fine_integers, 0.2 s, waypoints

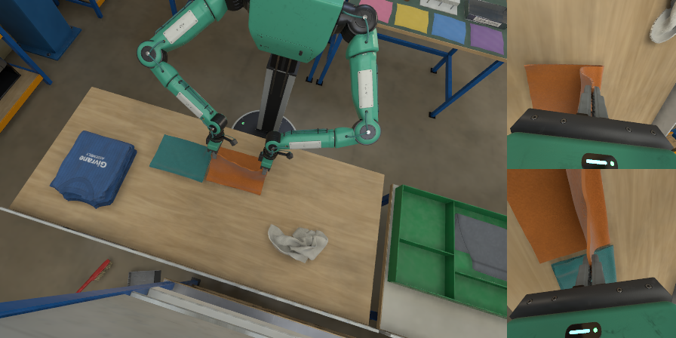R 540 -187 935, 32 0 -95, 95 0 32, 3. L 547 72 937, 32 0 -95, 95 -4 32, 3. Base. Camera 1034 65 2123, -38 -4 -93, -28 96 8
54041,-18747,93464,20430,20467,3396,296,54680,7195,93667,20851,20091,3480,349,0,0,0

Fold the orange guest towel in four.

51989,-18917,91349,19988,20033,4059,47,52631,7162,91458,20324,19766,4173,595,2,24,1
